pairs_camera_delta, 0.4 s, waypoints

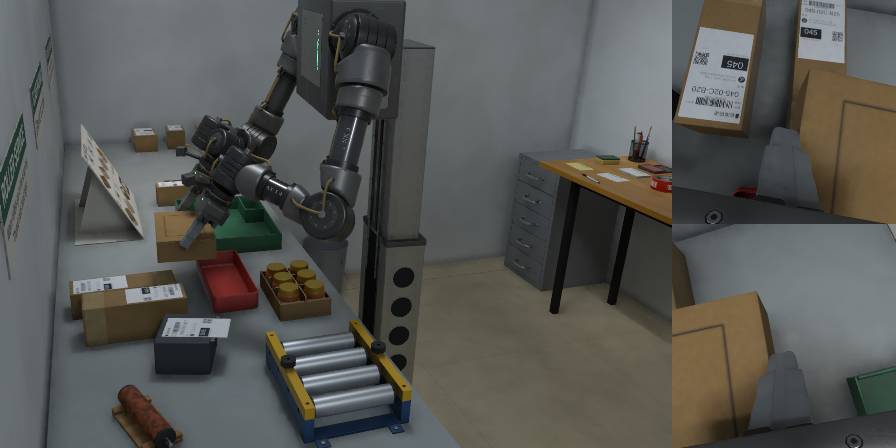R -405 -36 1751, -59 79 18, -26 -39 88, 0. L -346 42 1550, -58 81 11, -26 -31 91, 0. Base. Camera 1570, 4 -94 -35

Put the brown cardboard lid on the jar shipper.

R: position x=+1 y=+0 z=-2 rotation rx=-0.3 ry=-0.2 rz=-0.1 | L: position x=+0 y=-1 z=+1 rotation rx=+0.2 ry=+0.2 rz=+0.2 | base forward=-9 left=+0 turn_left=+0.2
